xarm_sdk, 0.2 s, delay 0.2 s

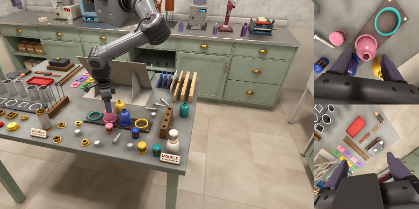R 425 -459 493, 0 0 -100, 0 -100 0, 94. L 349 326 104, 0 0 -100, -46 -89 0, 68. Base. Camera 768 1131 751, -56 -58 -59, -72 69 0
right.set_servo_cartesian([424.9, -458.8, 493.0, -180.0, 0.0, 0.0])
right.set_gripper_position(850)
left.set_servo_cartesian([348.7, 325.9, 103.7, -180.0, -0.1, -27.3])
left.set_gripper_position(619)
base.move(0.0, 0.0, 0.0)

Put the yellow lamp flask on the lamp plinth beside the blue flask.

right.set_servo_cartesian([424.8, -458.8, 492.9, -180.0, 0.0, 0.0])
left.set_servo_cartesian([291.4, 311.0, 129.5, -179.9, 0.0, -17.6])
left.set_gripper_position(669)
base.move(-0.1, 0.2, 0.0)
